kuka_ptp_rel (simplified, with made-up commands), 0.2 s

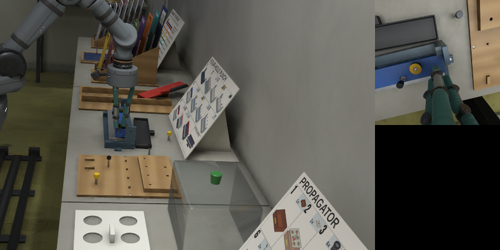R joints -50 37 29 106 -14 52 -31, 516 196 77, 0 0 -100, 50 -87 1, 21. Torso joints 711. Base. Camera 392 -1521 742, 19 92 -35, 98 -16 12

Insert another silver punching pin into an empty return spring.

PTP_REL {A1 1.78, A2 0.10, A3 -3.47, A4 0.83, A5 -0.90, A6 3.17, A7 -2.86}
GRIP(25.6)
